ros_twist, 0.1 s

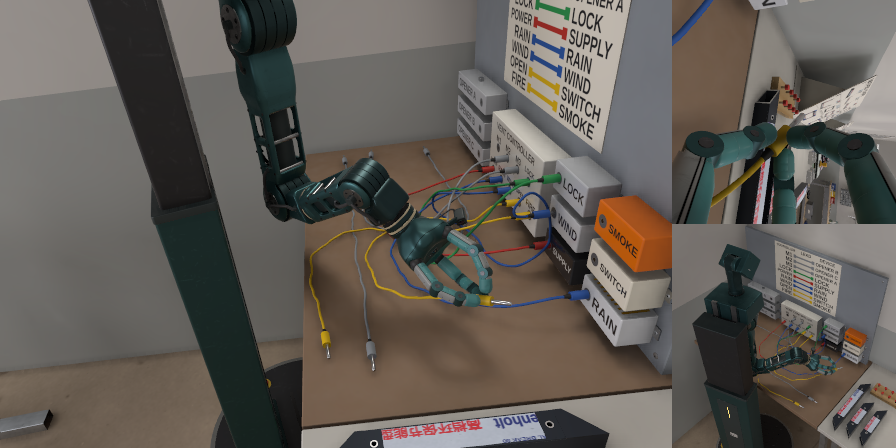R 272 -394 122, 32 -89 -33, -44 -45 78, 12, tips 0 -16 152, 10 6 150, -14 8 152. Base. Camera -55 -872 605, 21 83 -52, 94 -31 -11

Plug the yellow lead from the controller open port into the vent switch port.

twist: {linear: {x: 0.095, y: -0.024, z: 0.046}, angular: {x: -0.18, y: 0.41, z: 0.51}}
gripper: {position: 0.000}
thumb: {thumb_x: 0.000, thumb_y: 0.000, thumb_z: 0.000}
index: {index_x: 0.000, index_y: 0.000, index_z: 0.000}
middle: {middle_x: 0.000, middle_y: 0.000, middle_z: 0.000}
cmd_vel: {linear: {x: 0.000, y: 0.000}, angular: {z: 0.00}}
